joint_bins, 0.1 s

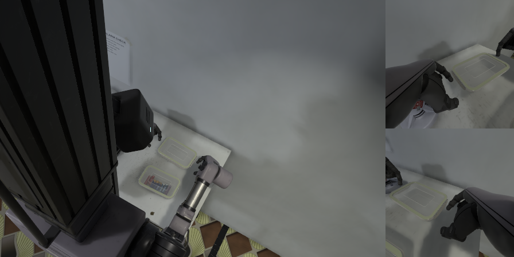R joints 17 -3 95 25 -79 5, 553 -143 60, -13 47 -88, 99 14 -7, 27, tips 15 20 124, 23 80 127, 5 44 74, -11 40 66, -27 38 60. L joints 21 -7 89 24 -81 -1, 565 104 60, -18 -45 -88, -97 25 7, 25, tips 15 -21 124, 23 -79 126, 5 -43 74, -11 -40 66, -27 -38 60. Torso joints 611. Base. Camera -171 -275 1406, 55 16 -82, 46 -88 14

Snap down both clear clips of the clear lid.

127 133 138 134 125 143 76 128 127 128 128 128 128 128 128 128 128 128 128 128 128 128 128 131 138 132 123 142 75 128 130 128 128 127 128 128 128 128 128 128 128 128 128 128 128 128 128 128
